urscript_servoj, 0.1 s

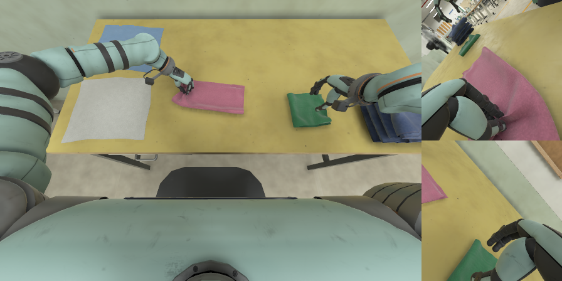R joints 103 112 -112 145 62 -57 89, 381 -327 954, 2 0 -100, 100 0 2, 44, tips 13 11 104, 18 68 105, 4 68 105. L joints 76 47 -82 77 137 -58 -54, 517 100 817, 0 -2 -100, 11 99 -2, 0, tips 13 -27 104, 18 -39 105, 3 -39 105. Torso joints 229. Base. Head 0 63. Camera 124 -2 1324, 32 0 -95, 0 -100 0
servoj([1.7946, 1.9509, -1.9478, 2.5339, 1.0803, -0.9949, 1.5493]) # right
rq_move(115) # right
set_thumb([0.013, 0.011, 0.104]) # right
set_index([0.018, 0.068, 0.105]) # right
set_middle([0.004, 0.068, 0.105]) # right
servoj([1.3214, 0.8253, -1.4295, 1.3516, 2.3961, -1.0123, -0.9427]) # left
rq_move(255) # left
set_thumb([0.013, -0.027, 0.104]) # left
set_index([0.018, -0.039, 0.105]) # left
set_middle([0.003, -0.039, 0.105]) # left
set_torso([0.229])
set_base([0.000, 0.000, 0.0000])
set_head([-0.0010, 1.1004])

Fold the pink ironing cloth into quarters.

servoj([1.7960, 1.9517, -1.9475, 2.5342, 1.0823, -0.9956, 1.5483]) # right
rq_move(114) # right
set_index([0.018, 0.069, 0.105]) # right
set_middle([0.004, 0.069, 0.105]) # right
servoj([1.3412, 0.8240, -1.4439, 1.3646, 2.3796, -1.0112, -0.9096]) # left
set_thumb([0.017, -0.061, 0.087]) # left
set_index([0.014, -0.017, 0.091]) # left
set_middle([0.005, -0.027, 0.098]) # left
set_head([-0.0018, 1.0986])
